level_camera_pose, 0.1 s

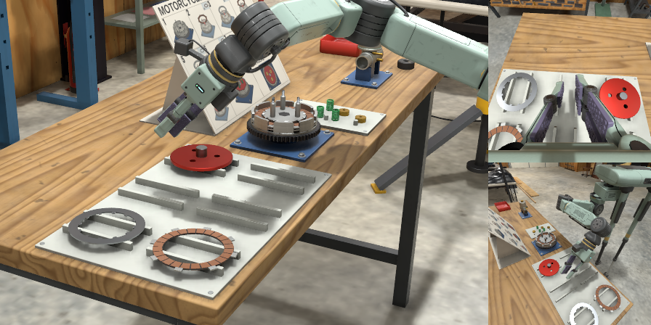R -120 489 1281, -61 75 26, 38 0 92, 20. Base. Camera 626, 1 40 92, 100 -2 0
R470622570439575526538500592020 B500500500

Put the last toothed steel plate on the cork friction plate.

R462623559438574525537500593020
